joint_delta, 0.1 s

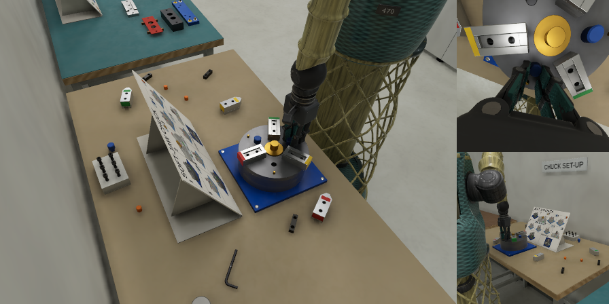R joints 132 -7 3 136 143 -5 83, 485 -175 106, 0 1 -100, -62 -79 -1, 20. Torso joints 803. Base. Camera 1194 -179 832, -62 -18 -76, -28 96 1

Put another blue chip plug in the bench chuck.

R498501500499499501500513 B500500500
